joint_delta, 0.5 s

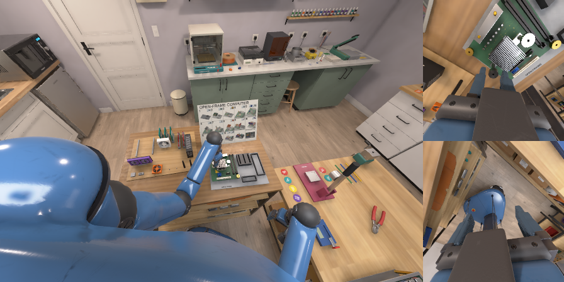R joints 6 -20 132 0 -112 9, 300 -240 956, 0 0 -100, -26 -97 0, 94. L joints -8 13 97 0 -110 -25, 504 157 951, 0 0 -100, -54 -84 1, 35. Torso joints 785. Base. Head 20 52. Camera 101 26 1703, 58 21 -79, 34 -94 0

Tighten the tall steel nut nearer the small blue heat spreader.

L498493493498518501465 B500500500 E499500
